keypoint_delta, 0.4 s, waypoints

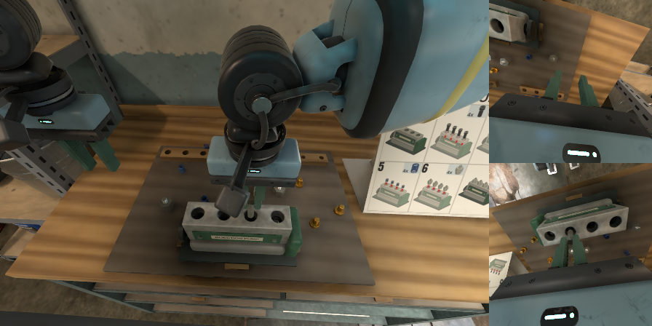R 11 293 178, 0 100 0, -100 0 5, 11. L -253 263 236, 0 100 0, -100 0 5, 33. Base. Head 3 48. Camera 472, 0 74 67, 100 0 0

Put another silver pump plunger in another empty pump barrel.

R500530500490500501511500500 L500500500 B500500500
